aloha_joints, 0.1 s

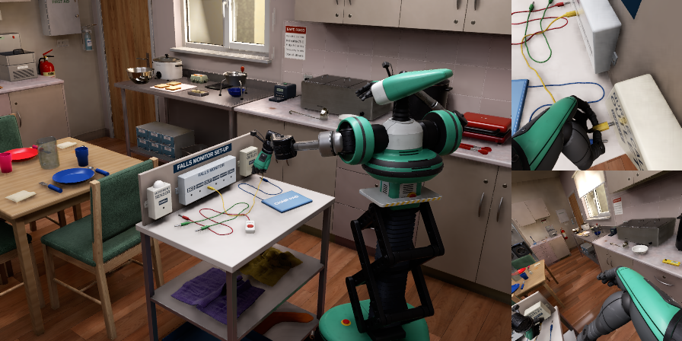R joints 81 49 -42 122 -114 75 -83, 487 -59 459, 22 76 -61, 97 -25 4, 96, tips 15 -12 123, 21 106 124, 4 106 125, -13 107 122, -28 104 102. L joints 72 51 -75 68 58 -77 162, 618 433 65, 62 -11 -78, 54 -66 53, 2, tips 17 -34 106, 19 -57 108, 7 -45 63, -10 -43 56, -22 -42 51. Torso joints 290. Base. Camera -1655 1120 998, 89 -27 -37, -28 -96 1
[1.257, 0.898, -1.314, 1.180, 1.013, -1.351, 2.830, 0.02, 0.017, -0.034, 0.106, 0.019, -0.057, 0.108, 0.007, -0.045, 0.063, -0.010, -0.043, 0.056, -0.022, -0.042, 0.051, 1.406, 0.862, -0.729, 2.127, -1.996, 1.314, -1.446, 1.00, 0.015, -0.012, 0.123, 0.021, 0.106, 0.124, 0.004, 0.106, 0.125, -0.013, 0.107, 0.122, -0.028, 0.104, 0.102, 0.290, 0.000, 0.000, 0.000]

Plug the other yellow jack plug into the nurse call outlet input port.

[1.261, 0.877, -1.312, 1.135, 1.013, -1.342, 2.807, 0.00, 0.019, -0.043, 0.101, 0.021, -0.047, 0.102, 0.007, -0.045, 0.063, -0.010, -0.043, 0.056, -0.022, -0.042, 0.051, 1.407, 0.859, -0.732, 2.124, -1.998, 1.314, -1.447, 1.00, 0.015, -0.012, 0.123, 0.021, 0.106, 0.124, 0.004, 0.106, 0.125, -0.013, 0.107, 0.122, -0.028, 0.104, 0.102, 0.290, 0.000, 0.000, 0.000]
